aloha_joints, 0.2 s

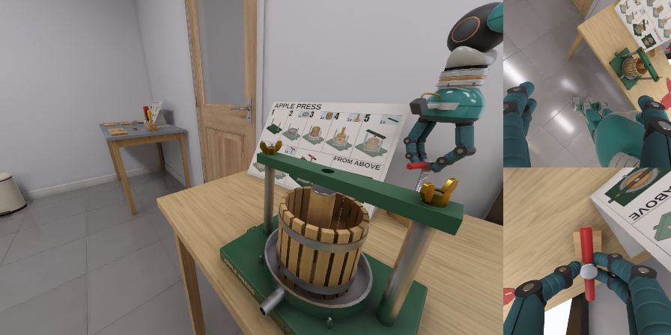R joints 89 56 -81 57 99 -83 3, 593 -346 149, 1 0 -100, 96 26 0, 12, tips 0 -15 144, 12 14 146, -12 14 146. L joints 90 133 -45 109 -40 95 -68, 251 413 485, 37 -30 -88, 3 -94 33, 126, tips 0 75 145, 12 -74 147, -12 -74 147. Torso joints 483. Base. Head 4 21. Camera 201 7 278, 93 7 -36, 8 -100 0
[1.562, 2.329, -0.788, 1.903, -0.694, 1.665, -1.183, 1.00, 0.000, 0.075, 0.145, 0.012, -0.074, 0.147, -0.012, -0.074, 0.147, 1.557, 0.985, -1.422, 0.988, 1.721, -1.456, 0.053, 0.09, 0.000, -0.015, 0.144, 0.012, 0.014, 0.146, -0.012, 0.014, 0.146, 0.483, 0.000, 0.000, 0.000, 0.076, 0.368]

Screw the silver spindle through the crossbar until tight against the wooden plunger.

[1.562, 2.329, -0.789, 1.904, -0.694, 1.665, -1.183, 1.00, 0.000, 0.075, 0.145, 0.012, -0.074, 0.147, -0.012, -0.074, 0.147, 1.617, 1.046, -1.394, 1.106, 1.714, -1.508, 0.114, 0.00, 0.000, 0.006, 0.134, 0.012, -0.003, 0.139, -0.012, -0.004, 0.138, 0.484, 0.000, 0.000, 0.000, 0.076, 0.368]
